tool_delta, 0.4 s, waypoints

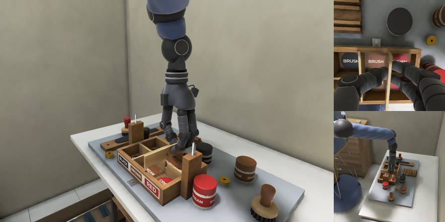R 35 260 489, 4 100 -4, 63 -6 -78, 0, tips 0 -12 176, 15 11 177, -15 11 178. Base. Camera 376, 1 31 95, 100 -3 0

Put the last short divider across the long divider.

R500500505500500497499t500519491i500487494m500484493 B500500500
